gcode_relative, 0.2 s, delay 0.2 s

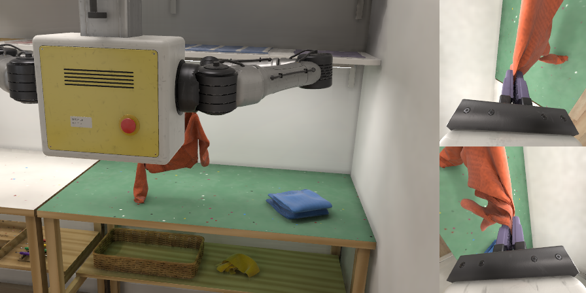R 497 -115 1152, 62 26 -74, 77 0 64, 4. L 497 133 1153, 62 -26 -74, -76 0 -65, 4. Base. Camera -984 -388 1456, 95 13 -29, 14 -99 3

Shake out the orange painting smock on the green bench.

T1 G91 G1 X-0.3 Y-0.5 Z1.4 A0.0 B0.0 C0.0 S5.5
T2 G91 G1 X-0.8 Y0.7 Z0.4 A0.0 B0.0 C0.0 S0.0
